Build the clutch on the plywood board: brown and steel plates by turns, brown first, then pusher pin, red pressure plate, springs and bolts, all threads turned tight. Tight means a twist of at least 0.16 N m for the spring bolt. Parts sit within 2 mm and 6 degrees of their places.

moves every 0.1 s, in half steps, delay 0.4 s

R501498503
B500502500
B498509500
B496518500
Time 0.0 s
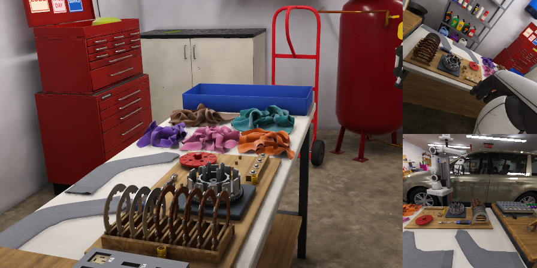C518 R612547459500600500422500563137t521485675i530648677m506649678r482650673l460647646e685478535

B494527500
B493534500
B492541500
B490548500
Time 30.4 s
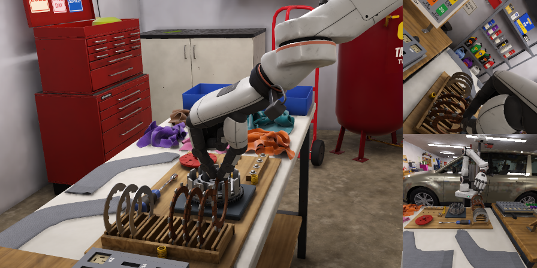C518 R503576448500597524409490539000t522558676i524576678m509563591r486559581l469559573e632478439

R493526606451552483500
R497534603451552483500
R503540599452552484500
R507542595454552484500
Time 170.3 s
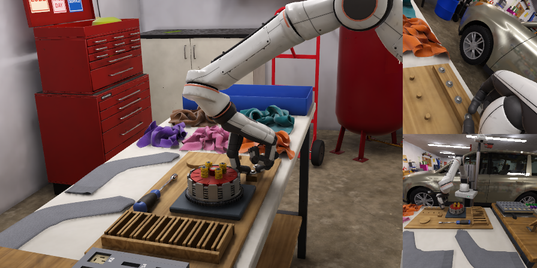C518 R530621532501600501598499521001t525550655i526584656m509561596r486557585l470557577e577509473

R502486501
R502482501m500502499r499502499l500501499
R503472499t500504498i501495497r499502498
R503458499t500502499i501497498r500502499l500500501
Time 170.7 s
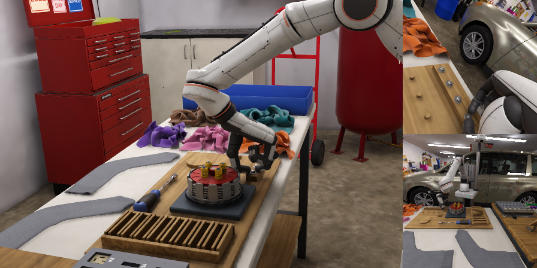C518 R530620532501600501598499521002t525550654i525584657m509562590r486558581l469558573e577509473

R498448495500498500500m500499502r500500501l501499502
R492442485500492500500t500503499m500499503r500499503
R480444464500484500500i500497499r500499502
R468454442501474498500t500504498i500496498r500501500
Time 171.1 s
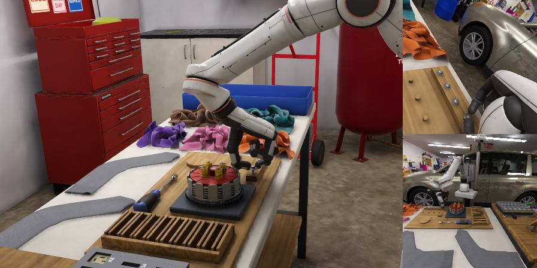C518 R530616532501600501598499521003t525550655i525584657m509564589r485560580l469559572e579506472

R455462423501464498500t501505498i501495498m500500499r500501498l500501499
R448468410500458500500t501506498m500500498
R445470407500458500500t501506497i501494497
R443472406500458500500t501507497m500501498r499501499l501500499
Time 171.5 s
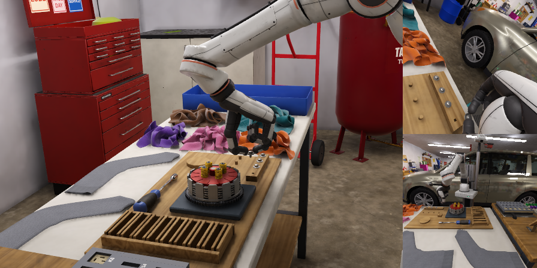C518 R526604527500600501595500530003t524550655i525583656m509563592r486560582l469558574e582501465

R452482416500462500500i501493497
R461494434497468501500
R474504456497478501500r500500499
R490508480499490502500
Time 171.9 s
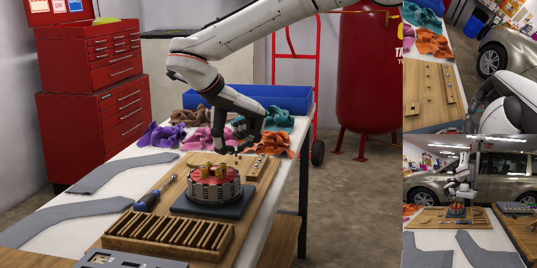C518 R515598510501600501584499555002t524550655i526583656m509563590r486561580l469559573e582498456

R499508493499496502500
hold
hold
hold
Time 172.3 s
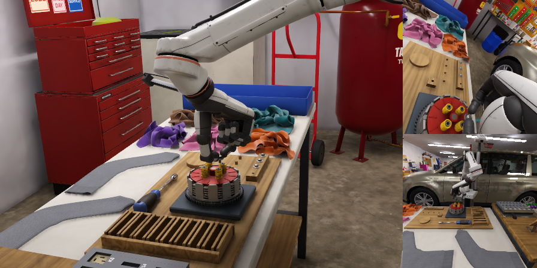C518 R506596495501600501568498573003t525550655i525583657m509564589r485561580l469559572e582496449

R502502501499500502500
R502506501
R504510502
R504512502
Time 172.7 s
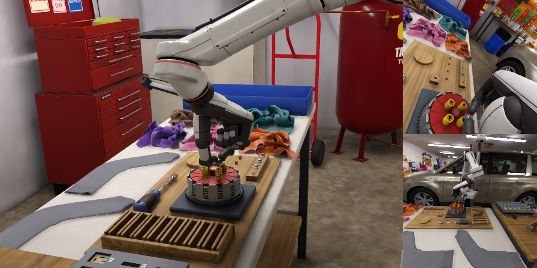C518 R506597494501600501567499574003t525550655i525583657m509564589r486561579l469559572e582496448

R504508502499506502500
R503504499499516502500
R503502499500534500500
R501502498500550500500
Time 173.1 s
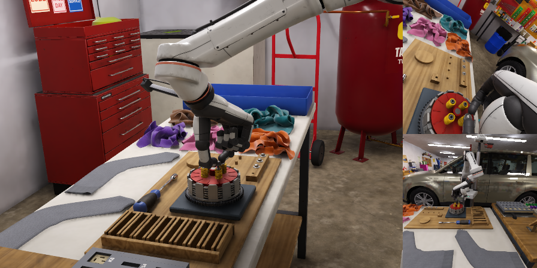C518 R505599494500600501567499574003t525550655i525583657m509564589r486561579l469559572e581497449

R500502500498548499500
R502502501498536499500
R502502501498520499500
R502502501500508500500
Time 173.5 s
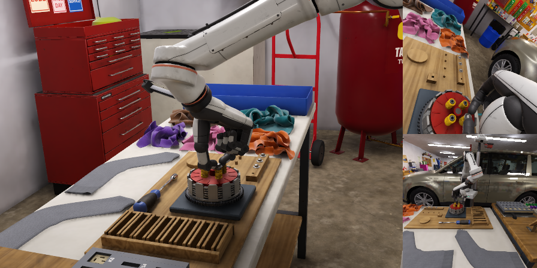C518 R505600494500600501577500564003t524550655i525583657m509564589r486561579l469559572e579499450

hold
hold
Rt501505498i501495497
Rt500502499i500498499
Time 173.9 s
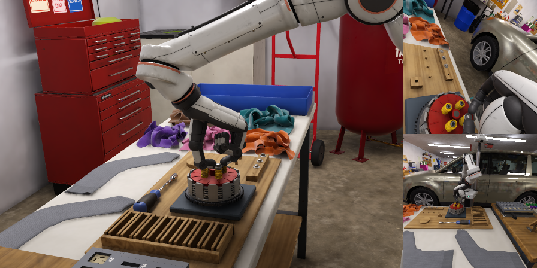C518 R505600494501600501591499541003t524550655i525583657m509564589r486561579l469559572e573505453

Rt500499500i500501500l500500501
Rt500498500l500500501
Rt500497500i500502500l501500500
Ri500502500l501500500
hold
Rm500499503r500499502l500499502
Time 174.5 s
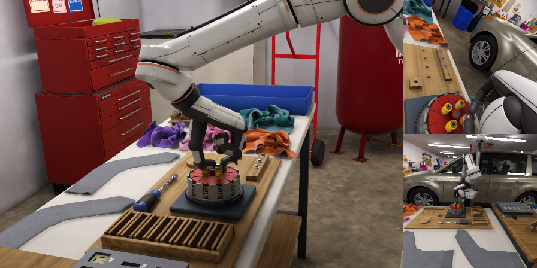C518 R505600494501600501591499540003t524550654i525584656m509564589r486561579l469559573e573505453

R503496499m500498509r500498506l501497504
R503488499m500497511r500498504l501496505
R502478501m500499510r500498508l501498507
R504470502m500500507r500500506l501500504
R504470502m500500503r500500505l501499504
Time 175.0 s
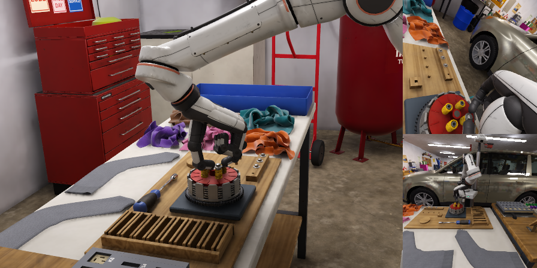C518 R505601494501600501591499541007t524547654i525586656m509564591r486560581l468558574e573505453

R503482499m500500503r500500503l501500502
R503494499r500500503l501500503
Rr500499502
Rr500499502
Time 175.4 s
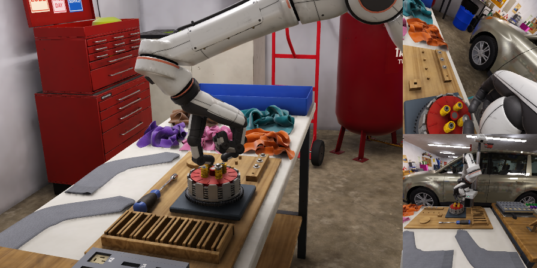C518 R505596494500600501591499541006t524547654i525586656m509562603r486558589l469556581e574504453

R505498503l500500501
R511500514500502500500
R518500531500504500500
R534504559498506499500
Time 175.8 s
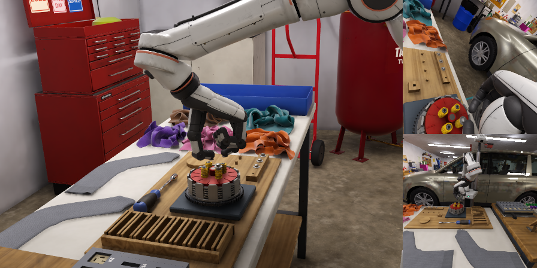C518 R505594494500600501591499541006t524547654i525586656m509561605r486558593l470555584e574504453

R549506582498510499500
R557508599500512500500
R562510606500514500500
R564516607500514500500
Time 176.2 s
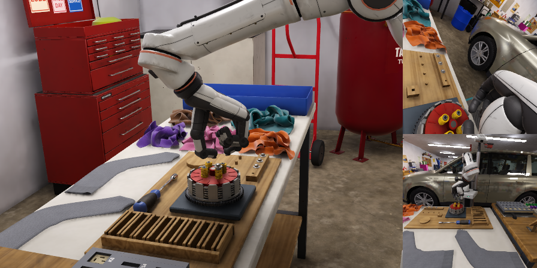C518 R509595501501600501592499538006t524547654i525586656m509561605r486557594l470555585e576503456

R562522606501514498500
R557538597503512499500
R547552585503510499500
R533560556503508499500
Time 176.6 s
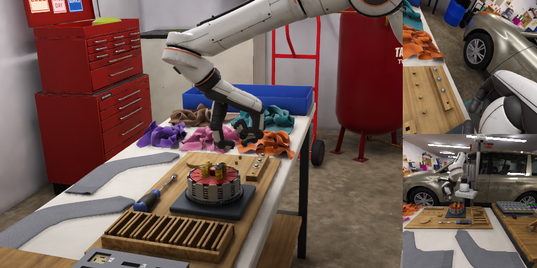C518 R522598524501600499596500528006t524547654i525586656m509561605r486557594l470555585e580503466

R519560529
R507546508
R502528501
R501510498
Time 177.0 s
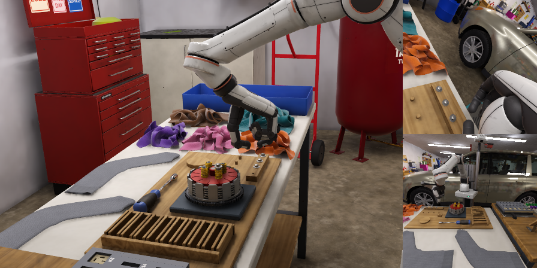C518 R532607541501600499598499521006t524547654i525586656m509561605r486557594l470555585e581506474

hold
hold
hold
hold
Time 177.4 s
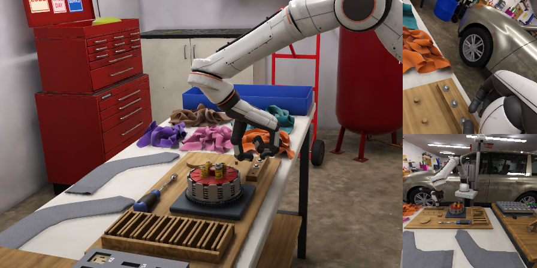C518 R534616543502600500598498520006t524547654i525586656m509561605r486557594l470555585e579510478

R502504501
R503510499
R501516498
R501520498
R503518499
R503512499
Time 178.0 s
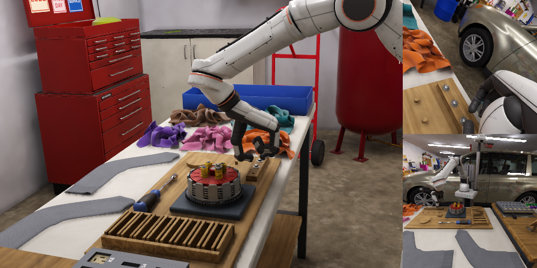C518 R534617543502600500598498520006t524547654i525586656m509561605r486557594l470555585e579510478

hold
hold
Rt501503500i500498501
Rt500505500i500496501
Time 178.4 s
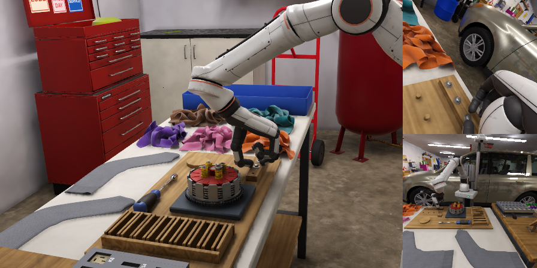C518 R534621543502600500598498520006t524547654i525586656m509561605r486557594l470555585e578512478

R500502500
Rt500499500i500496500
Rt500500499i500499499
Rt501503498i501497498m500500497r500500498l501501498
Rt501506497i501495498m500499495r500500496l501501496
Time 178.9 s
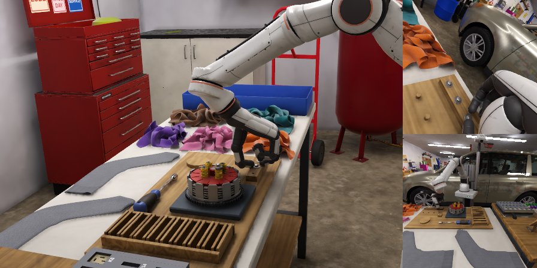C518 R534621543502600500598498520002t524550655i526584656m509561605r486557594l470555585e578512478

Rr500500496
Rt501506498m500500495r500500496l501501496
Rm500500495r500500496l501501496
Rm500500495r500501496
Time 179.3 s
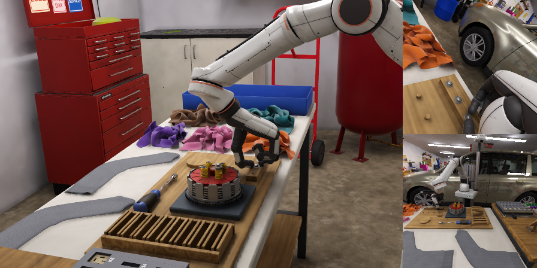C518 R533621543502600500598498520002t524549654i526583656m509561605r486557593l470555584e578512478

Rm500500496r500501496l500501497
Rm500500496r500501496l500501497
Rm500501496r499501496l500501497
R501500498m500501497r499501496l500501497
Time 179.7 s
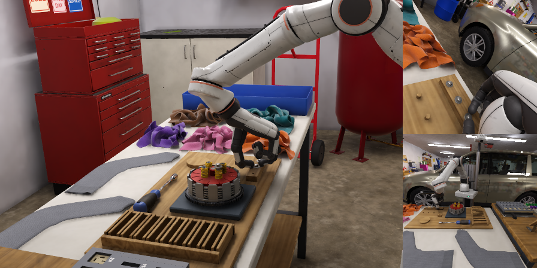C518 R533621543502600500598498520002t524549654i526583656m509561598r486557588l470557579e577512478

hold
R501498498t501507497i501494498m500502498r500502498l500501498
R503494499
R503490499
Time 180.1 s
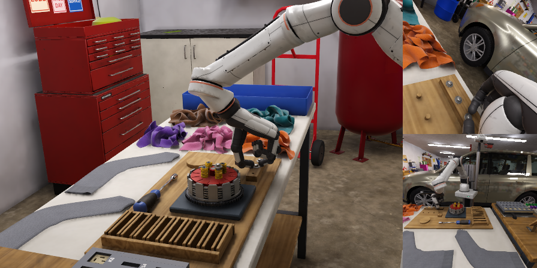C518 R533621543502600500598498520002t524549654i526583656m509561592r486558583l470558575e578512478

R503484499t501504498i501495498r499501499
R501478498t500502499i500497499m500500501r500501500l500500501
R501468498m500500502r500500502l501499502
R499458497m500499503l501499503
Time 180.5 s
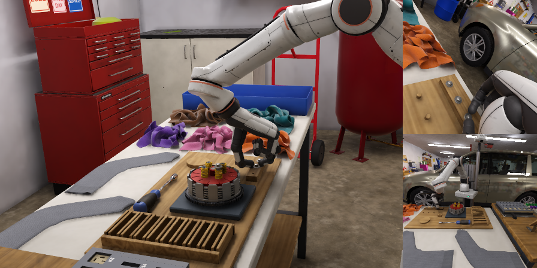C518 R533621543502600500598498520003t524550654i526583657m509564589r486560580l469560572e578511478

R489448486500494500500t500503499m500499503r500499502l501499502
R475448468500486500500i501496498
R457454446500474500500t501504499
R444462433500466500500t501505498i501495497m500501498r499501499l500500499
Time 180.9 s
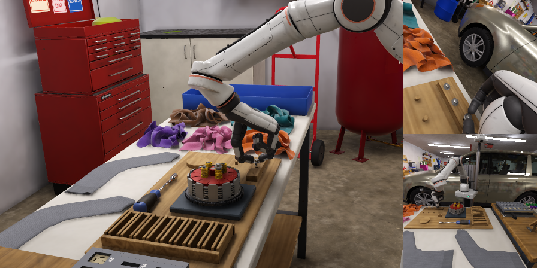C518 R533616543501600500598499520003t524550654i525583657m509564590r486561580l469559573e579510477

R434466421500462500500t501506498i501494497m500501497r499501498l500501498
R431470418500460500500
R431470418500460500500t500507497i501493497m500500498r500501498
R435472419500462500500
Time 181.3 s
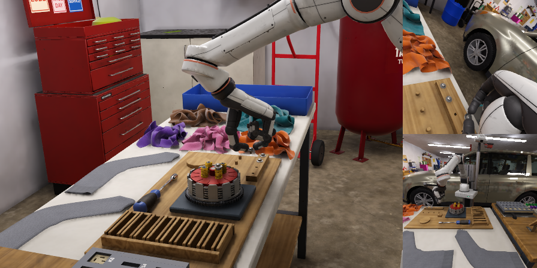C518 R528606536501600500595499531002t524550655i526583657m509563593r486560582l469558575e580505471

R441480429499466502500
R452490443499472502500
R472498466499482502500
R486502482499490502500t501506497i501494497
